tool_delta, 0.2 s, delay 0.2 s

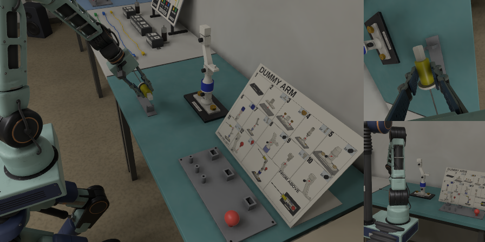R -147 629 957, 45 87 20, -79 49 -36, 31. Base. Camera 716, 0 64 77, 100 0 0

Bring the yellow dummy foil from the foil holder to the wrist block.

R497437430497500500490 B500500500
